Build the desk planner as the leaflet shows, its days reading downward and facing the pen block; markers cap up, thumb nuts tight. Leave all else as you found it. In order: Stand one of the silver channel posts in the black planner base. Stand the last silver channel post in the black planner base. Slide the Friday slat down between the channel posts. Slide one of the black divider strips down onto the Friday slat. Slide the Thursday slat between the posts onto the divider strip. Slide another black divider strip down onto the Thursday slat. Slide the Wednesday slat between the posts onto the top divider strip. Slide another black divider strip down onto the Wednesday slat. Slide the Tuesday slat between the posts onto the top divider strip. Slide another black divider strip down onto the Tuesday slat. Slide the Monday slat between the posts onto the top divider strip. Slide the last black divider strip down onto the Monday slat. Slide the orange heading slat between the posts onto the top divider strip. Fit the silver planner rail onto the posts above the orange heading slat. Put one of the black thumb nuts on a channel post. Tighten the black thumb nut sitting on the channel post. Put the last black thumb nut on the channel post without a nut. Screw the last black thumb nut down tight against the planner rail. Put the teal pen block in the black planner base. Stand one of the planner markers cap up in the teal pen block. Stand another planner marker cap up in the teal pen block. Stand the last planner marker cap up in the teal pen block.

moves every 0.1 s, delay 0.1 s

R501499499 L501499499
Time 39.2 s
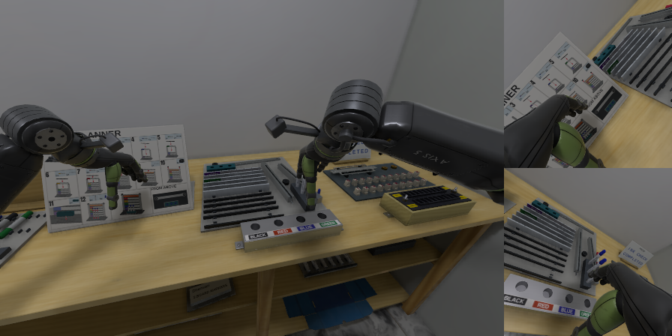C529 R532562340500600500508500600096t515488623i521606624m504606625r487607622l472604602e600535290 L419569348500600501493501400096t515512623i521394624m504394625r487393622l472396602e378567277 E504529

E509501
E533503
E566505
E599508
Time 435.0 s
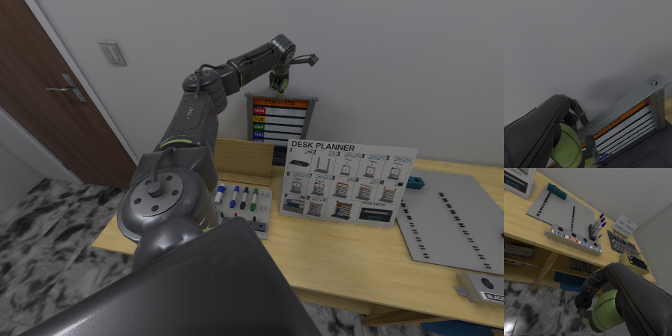C547 R667616193499600499557501582022t514527624i524565626m506564625r490543556l478541551e592560134 L530588434500600497484497401009t518470607i518437608m506455562r490457556l478458551e471549358 E558547

R510451475501509500500 L499498499t499507500i499493500m500501505r500502504l500502504
R511449473501510500500 L499490499t499503499m500501506r500501503l500501503
R511450473501510500500 L499480499m500500506r500502507l501502506
R509455476501509500500 L500470495m500500506r500500504l501500503e501487498
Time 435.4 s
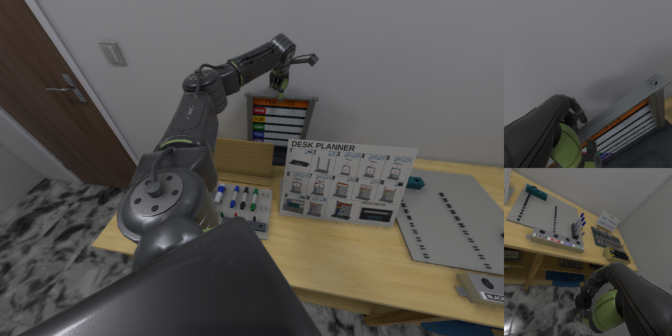C547 R671596183499600500567500574022t514527624i524565626m506564625r490543556l478541551e590556131 L530587434500600497484497401019t517478607i517430608m506456566r490458559l478460553e471548358 E558547

R507463480500507500500t502515496 L500467489m500500506r500500504l500500503
R506473485500505500500t502514497 L500476474r500500502l500500502
R504481490500503500500 L499489461r500500502
R501490495500502500500 L499496463
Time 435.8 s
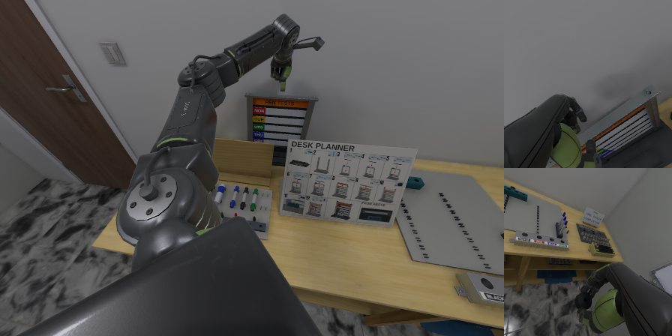C547 R675580174499600502575499566022t514527624i524565626m506564625r490543556l478541551e591553133 L531575428500600497484497401019t517477606i517429608m506456573r490459564l478460557e468544358 E558547

R499496498 L499498474r500501501l501500501
L499499486r500501501
hold
Ll500501501
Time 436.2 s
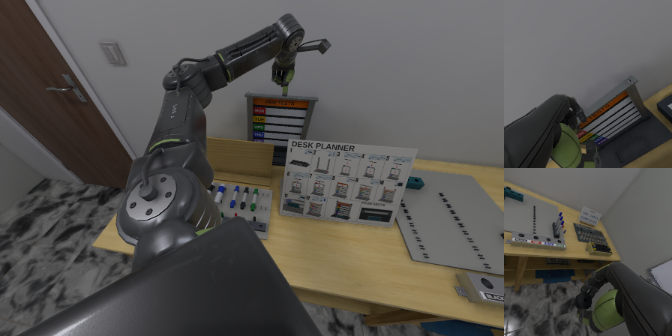C547 R676578173499600502576499564022t514527624i524565626m506564625r490543556l478541551e592553133 L531574417500600497484497401019t517477606i517429608m506456574r490460565l479460559e462546357 E558547

hold
hold
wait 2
R498499500
hold
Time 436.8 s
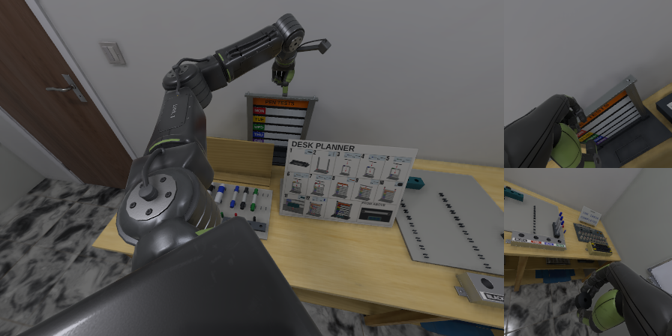C547 R676578173499600502576500565022t514527624i524565626m506564625r490543556l478541551e592553133 L531574417500600497484497401019t517477606i517429608m506456574r490460566l479461560e461546357 E558547

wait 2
B499501503
B499502513
B498504526
B497505539
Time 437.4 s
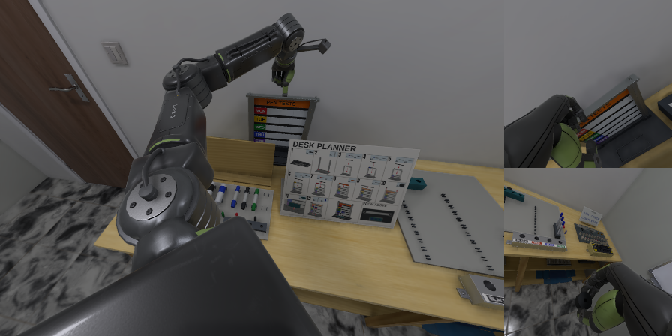C547 R676578173499600502576499564022t514527624i524565626m506564625r490543556l478541551e591553133 L531574417500600497484497401019t517477606i517429608m506456574r490460566l479461560e461546358 E558547

B496506551
B496508560
R498498500 B495509567
B494509572
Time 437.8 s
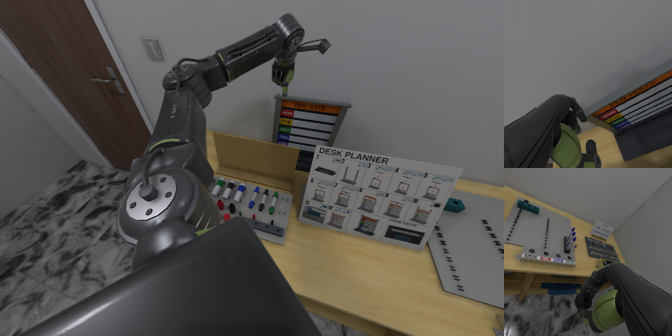C547 R676578173499600502576499565022t514527624i524565626m506564625r490543556l478541551e591553133 L530574417500600497484497401019t517477606i517429608m506456574r490460566l479461560e461546357 E558547

B494509575
B495509573
B495509569
B495508563
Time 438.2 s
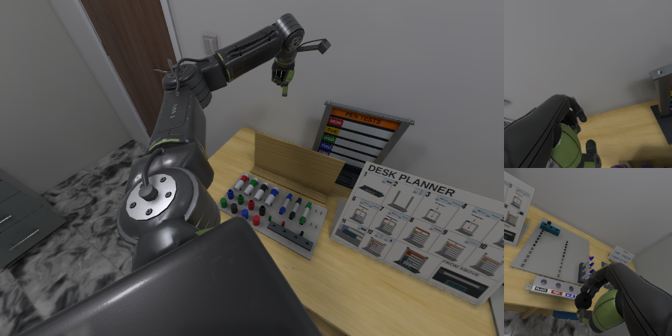C547 R676578173499600502576500565022t514527624i524565626m506564625r490543556l478541551e592553133 L530574416500600496484496401019t517477606i517429608m506456574r490460566l479461560e461546357 E558547

Rt503514496m499495498 B496507554
B497506544
B498504532
B499502518
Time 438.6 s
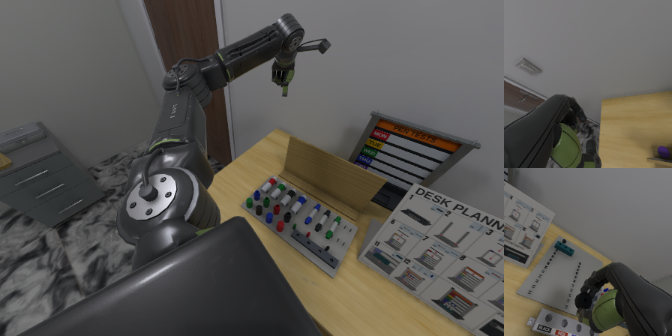C547 R676577173499600501576500565022t515527624i524565626m506564625r490543556l478541551e592553133 L531575416500600496484496401019t517477606i517429608m506456574r490460566l479461560e462546357 E558547

B500501508
B500501510
B500503522
B500506537
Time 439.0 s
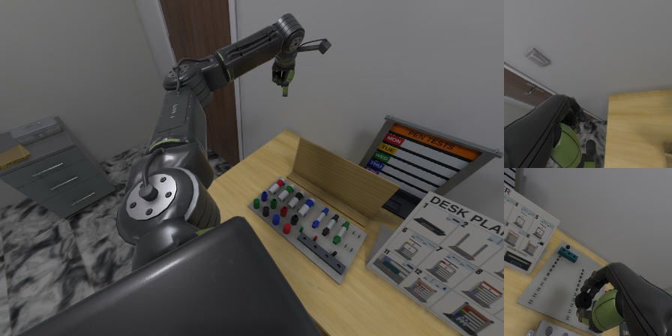C547 R676578173499600502576500564022t515527624i524565626m505564625r490543556l478541551e592553133 L531574417500600497484497401019t517477606i517429608m506456574r490460566l479461560e462545357 E558547

B501508549
L497501503500500499500 B501509559
B501510566
L499499499 B500511571
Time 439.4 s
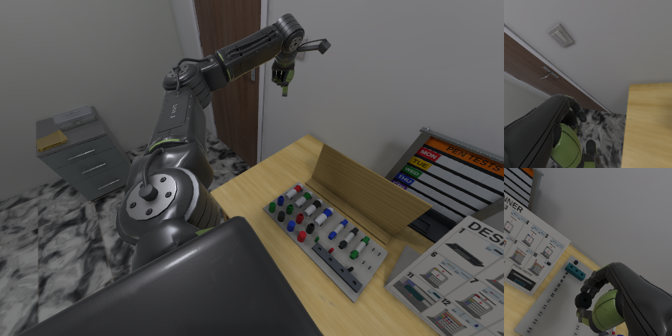C547 R676578173499600502576499565022t515527624i524565626m505564625r490543556l478541551e592553133 L531575417500600497484497401019t517477606i517429608m506456574r490460566l479461560e461546357 E558547

B500511573
B500511573
Rt501514496i499491497m500496498 B500510570
B501509565
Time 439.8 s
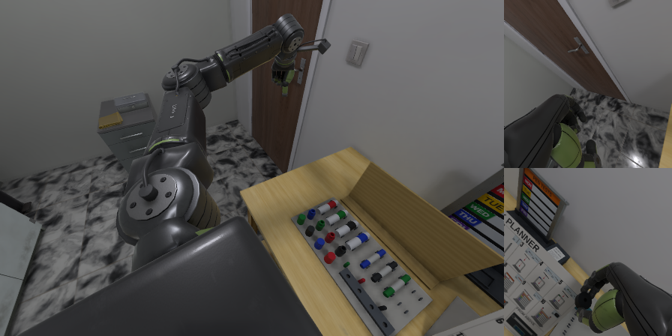C547 R676578173499600502576500565022t515527624i524565626m505564625r490543556l478541551e592553133 L531575416500600497484497401019t517477606i517429608m506456574r490460566l479461560e461546357 E558547

B501508557
B500507545
B500505534
B500503521
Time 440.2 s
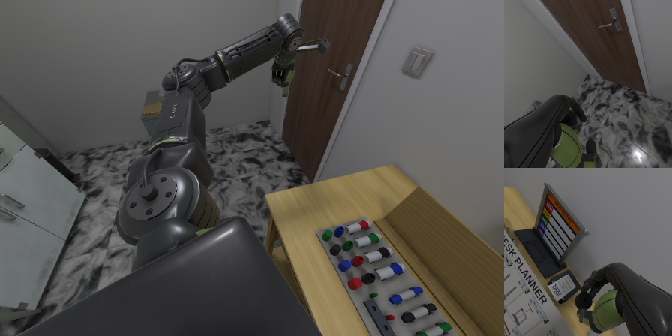C547 R676578173499600501576500565022t514528624i524565626m505564625r490543556l478541551e592553133 L531575416500600497484497401019t517477606i517429608m506456574r490460566l479461560e461546357 E558547

B500501509
B501501509
B502502520
B504504535
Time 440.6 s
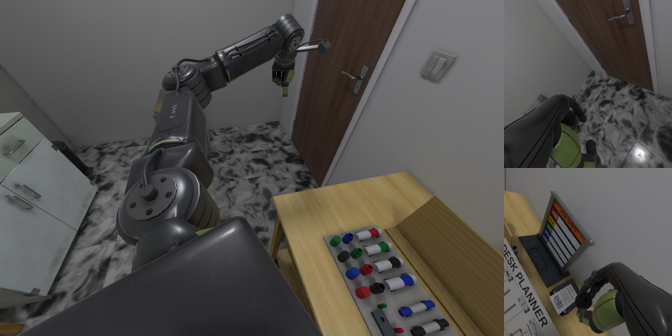C547 R676578173499600502576499564022t514528624i524565626m505564625r490543556l478541551e592553133 L531574416500600497484497401019t517477606i517429608m506456574r490460566l479461560e462546357 E558547

B505506547
B505507557
B506508564
B507509570
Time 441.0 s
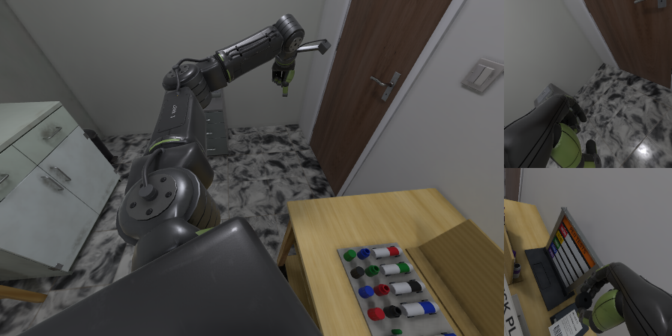C547 R676578173499600502576500565022t514528624i524565626m505564625r490543556l478541551e591553133 L531575417500600497484497401019t517477606i517429608m506456574r490460566l479461560e461546357 E558547

B506509573
B506509573
B506508570
B506508564
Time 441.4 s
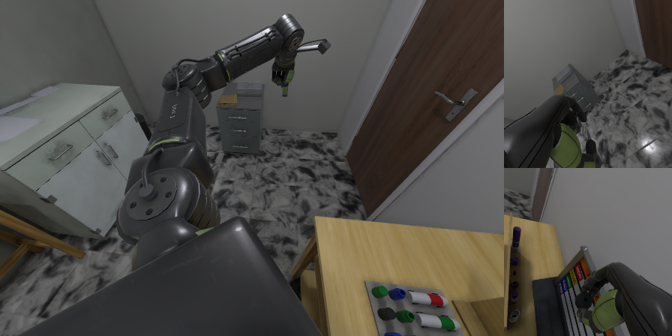C547 R676578173499600502576500565022t514528624i524565626m505564625r490543556l478541551e591553133 L531575416500600497484497401019t517477606i517429608m506456574r490460566l479461560e461546357 E558547

B505507556
B504506546
B503504534
B502502522
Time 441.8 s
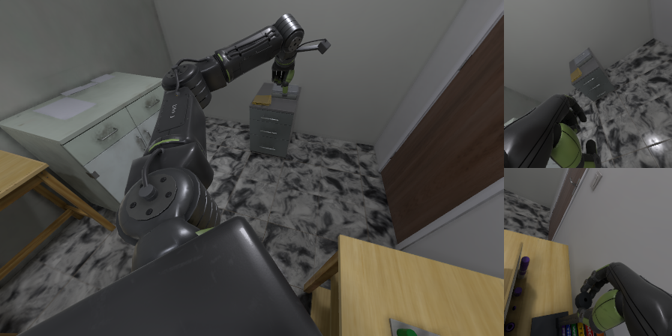C547 R676578173499600501576500565022t514528624i524565626m505564625r490543556l478541551e592553132 L531575416500600497484497401019t517477606i517429608m506456574r490460566l479461560e461546357 E558547

hold
hold
hold
hold
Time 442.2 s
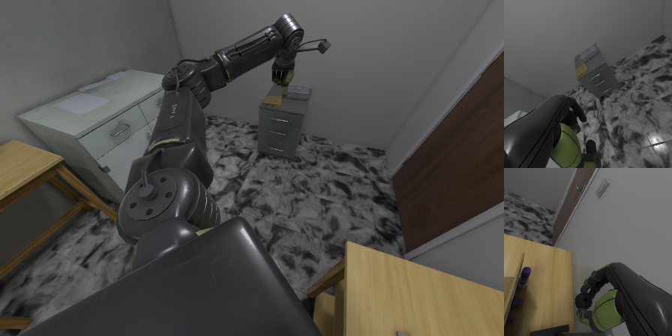C547 R676578173499600501576500565022t514528624i524565626m505564625r490543556l478541551e592553133 L531575416500600497484497401019t517477606i517429608m506456574r490460566l479461560e461546357 E558547

hold
hold
E494499
E478497
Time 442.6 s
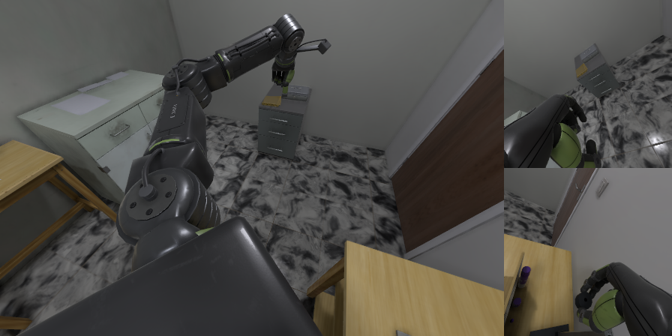C547 R676578173499600502576500565022t514528624i524565626m505564625r490543556l478541551e592553133 L531575417500600497484497401019t517477606i517429608m506456574r490460566l479461560e461546357 E558547

E454494
E428491
E402488
E378485
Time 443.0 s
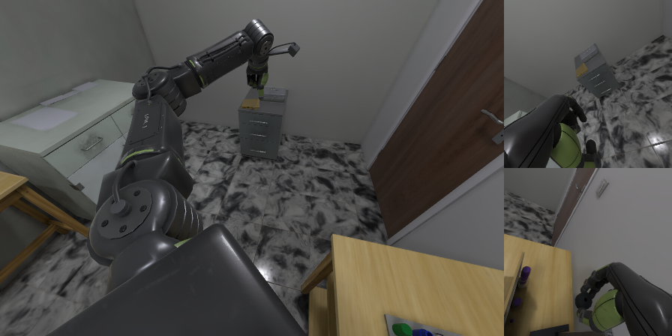C546 R683578202499600502565500576022t514528624i524565626m505564625r490543556l478541551e606553149 L500575419501600497500497400019t517477606i517429608m506456574r490460566l479461560e441546349 E549546

E357482
E342480
E332479
E327479
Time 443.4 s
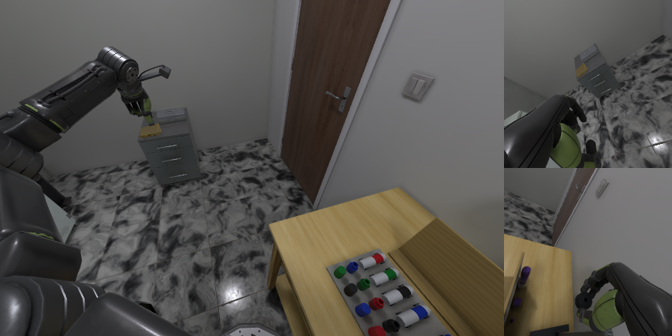C541 R668580306498600501513500599022t514528624i524565626m505564625r490543556l478541551e633555220 L397576387502600498555497417019t517477606i517429608m506456574r490460566l479461560e386547296 E515541

E327479
E334479
E345481
E362483
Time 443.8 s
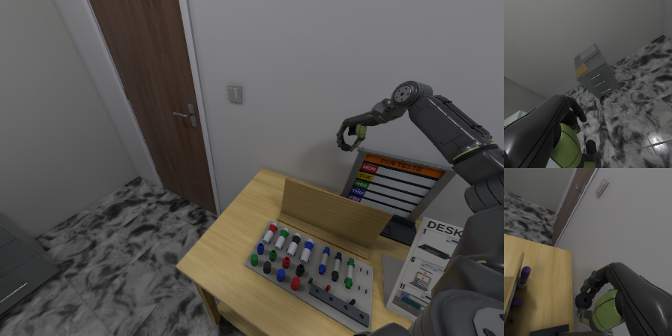C536 R571582399498600499441500581022t514528624i524565626m505564625r490543556l478541551e604557312 L317578273503600500597497477019t517477606i517429608m506456574r490460566l479461560e371549199 E472536

E382485
E408488
E435492
Ri498490497m501496499
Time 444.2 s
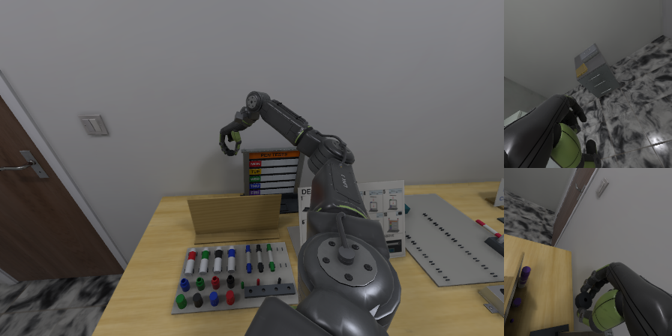C532 R471583410499600499408500539022t514528624i524565626m505564625r490543556l478541551e545558354 L321580170503600502595497531019t517477606i517429608m506456574r490460566l479461560e405551135 E441532

hold
hold
hold
hold
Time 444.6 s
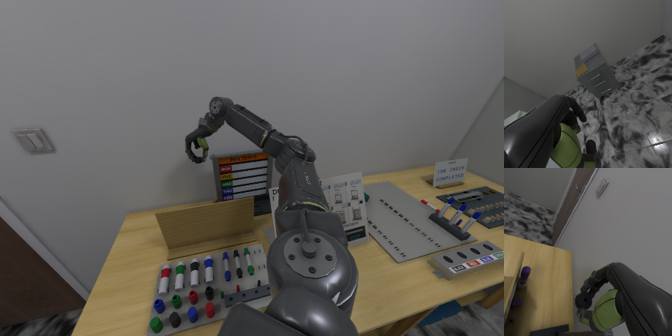C531 R448583405499600498404500527022t514528624i524565626m506564625r490543556l478541551e529558358 L329580148503600502590497543019t517477606i517429608m506456574r490460566l479461560e417551124 E434531

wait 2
R504497505500502500500
R508496513500505500500
R512494522500509501500
R515492528500512501500
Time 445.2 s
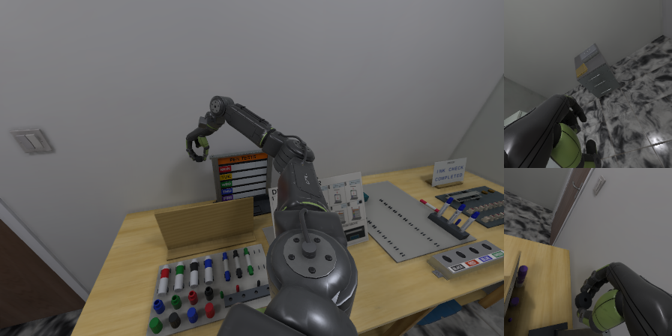C531 R450583408499600498405500530022t514528624i524565626m506564625r490543556l478541551e528558358 L329580148503600502590497543019t517477606i517429608m506456574r490460566l479461560e417551124 E434531

R517492531499513501500
R516493530499512501500t503515496
R513493524500510501500t503514496
R509495516501507500500t503516496i498489497m500495498
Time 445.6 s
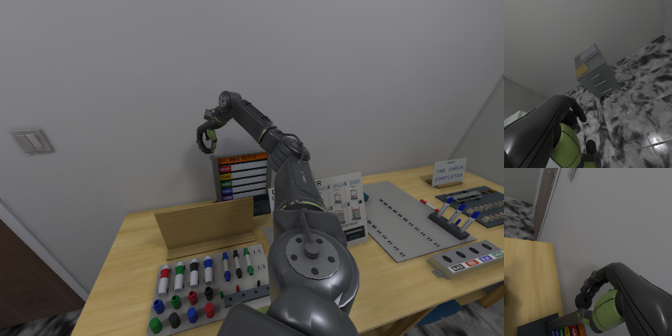C531 R456580421497600497412499547022t514528624i524565626m506564625r490543556l478541551e525557359 L329580148502600502590497543019t517477606i517429608m506456574r490460566l479461560e417551124 E434531

R505497507t503514496i498490497
hold
R501498499m500496499
R501498499500501500500t502514496
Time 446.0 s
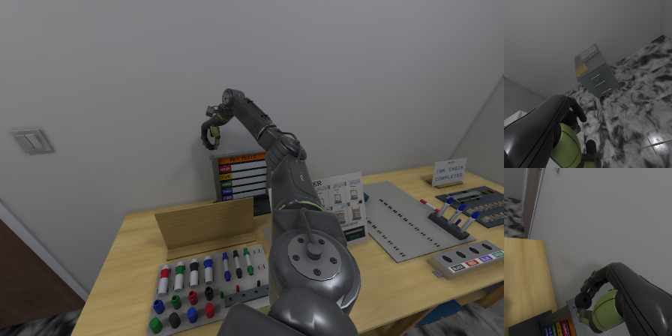C531 R458579425497600498415498552022t515528624i524565626m507564625r490543556l478541551e523556359 L329580148503600502590497543019t517477606i517429608m506456574r490460566l479461560e417551124 E434531

hold
hold
R501503499501500499500
R501508499502500498500
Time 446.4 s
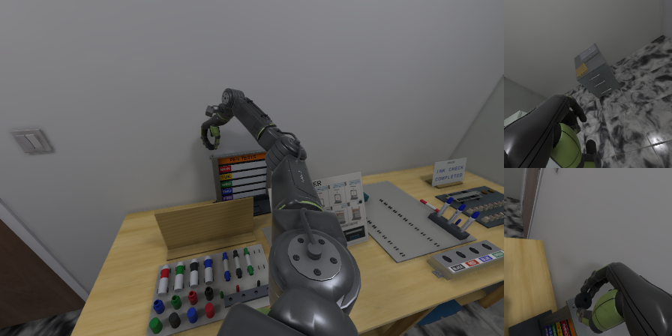C531 R458579425497600498415498553022t515528624i524565626m507564625r490543556l478541551e523556359 L329580148503600502590497543019t517477606i517429608m506456574r490460566l479461560e417551124 E434531

R501510500502501498500
R500509500502501498500
R500507500
R501505499
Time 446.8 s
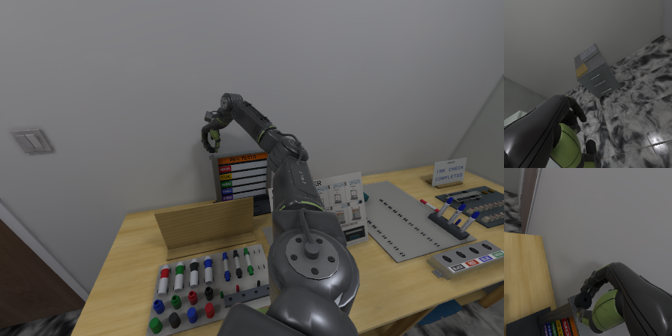C531 R458583426500600501416500554022t515528624i524565626m507564625r490543556l478541551e524558359 L329580148503600502590497543019t517477606i517429608m506456574r490460566l479461560e417551124 E434531

R502503499
hold
hold
hold
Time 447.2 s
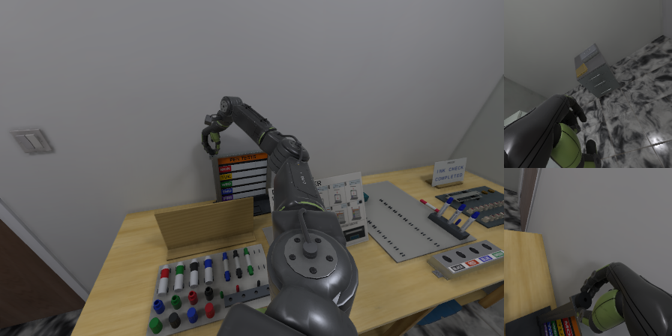C531 R458585426500600501416500554022t515528624i524565626m507564625r490543556l478541551e525558359 L329580148503600502590497543019t517477606i517429608m506456574r490460566l479461560e417551124 E434531

R500499499
hold
R500500499
R500501499
R501503499
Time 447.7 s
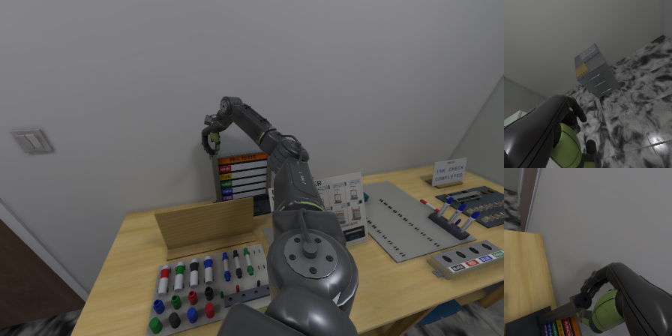C531 R458585426500600501416500554022t515528624i524565626m507564625r490543556l478541551e525558359 L329580148503600502590497543019t517477606i517429608m506456574r490460566l479461560e417551124 E434531

R501503499
Rt501514496
hold
hold
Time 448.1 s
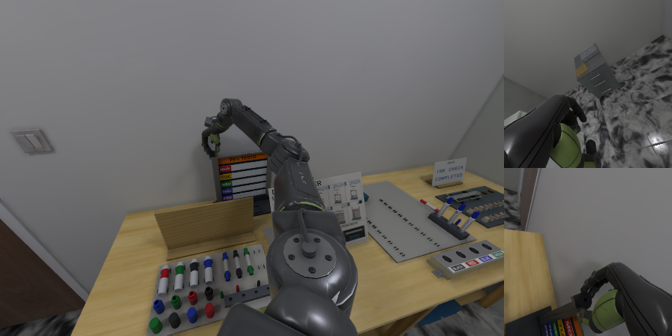C531 R458587426500600501416500554022t515528624i524565626m507564625r490543556l478541551e525559359 L329580148503600502590497543019t517477606i517429608m506456574r490460566l479461560e417551124 E434531

hold
R501500499500501500500
R501501499
R501501499
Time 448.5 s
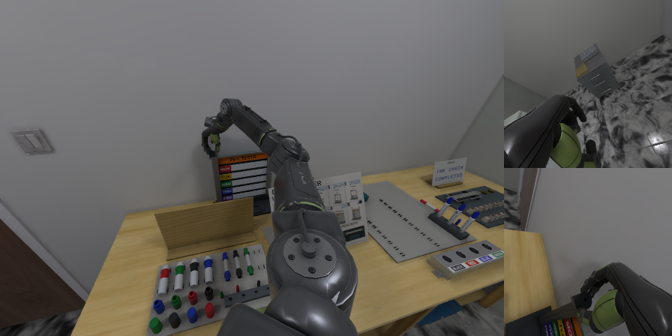C531 R458587426500600501416500554022t514528624i524565626m507564625r490543556l478541551e525559359 L329580148503600502590497543019t517477606i517429608m506456574r490460566l479461560e417551124 E434531

R501501499500501500500
R501501499500507500500
R501501499500516500500m499495498
R501501499500529499500t503516495i499489497m499494497
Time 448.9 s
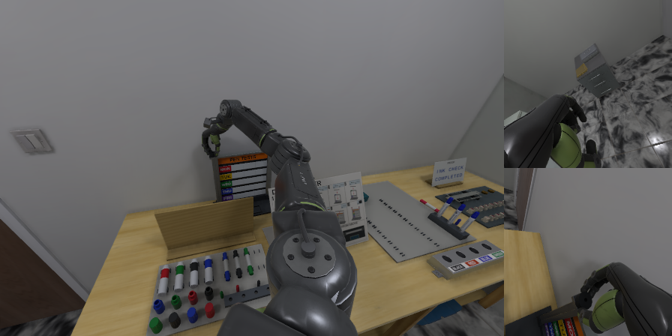C531 R458587426500600501419500558022t514528624i524565626m507564625r490543556l478541551e526559359 L329580148503600502590497543019t517477606i517429608m506456574r490460566l479461560e417551124 E434531

R501501499500540499500t504520494i498488497m499492497
R501501499500546500500
R500501499500549500500m500493498e480499502
R500501500501550500500
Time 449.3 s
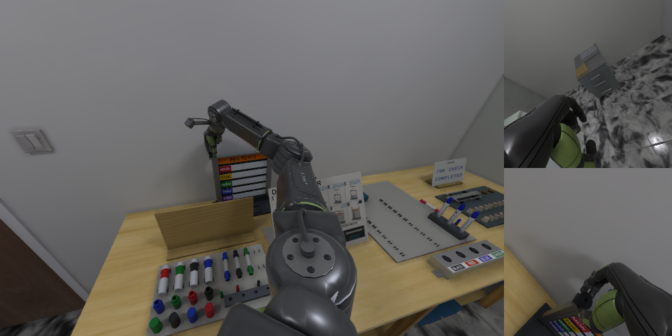C531 R458587426501600501460500592021t513528624i524565626m505564625r490543556l478541551e526559359 L329580148502600502590497543019t517477606i517429608m506456574r490460566l479461560e417551124 E434531

R500502500501551499500
R500502500500550499500
R500501500500547499500e446493494 Le501500500
R501501499500537499500
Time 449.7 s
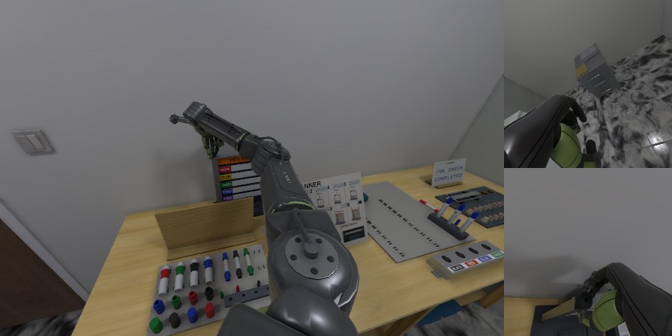C531 R458588426502600501532499595021t513528624i524565626m506564625r490543556l478541551e510559359 L329581148503600502590497543019t517477606i517429608m506456574r490460566l479461560e417551124 E434531

R501501499500524499500
R502501500500512500500
hold
R502502500500501500500t505519494i498488496
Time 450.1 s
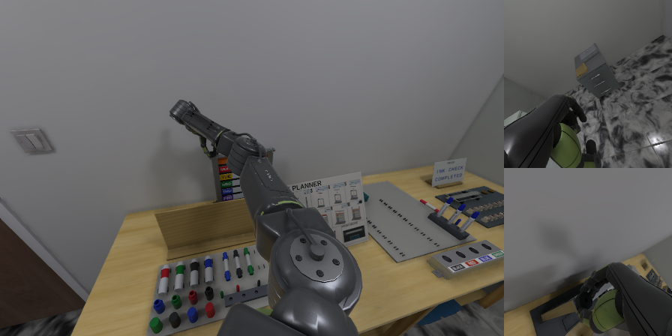C531 R458587426502600501566498575021t513528624i524565626m506564625r490543556l478541551e497556356 L329580148503600502590497543019t517477606i517429608m506456574r490460566l479461560e418551124 E434531

R501502499
hold
hold
Rt504515496i498490497m500494498
